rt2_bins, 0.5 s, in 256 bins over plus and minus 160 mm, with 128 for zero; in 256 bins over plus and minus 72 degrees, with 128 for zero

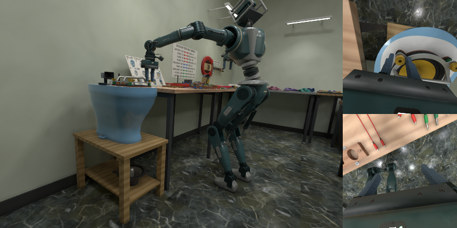R 347 -297 1023, -1 0 -100, 0 -100 0, 110. L 294 716 855, 0 0 -100, -12 99 0, 33. Base. Camera -651 1374 846, 73 -66 -18, -67 -74 5

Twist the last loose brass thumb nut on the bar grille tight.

0 128 128 128 128 128 128 0 128 128 128 128 128 58 255 128 128 128
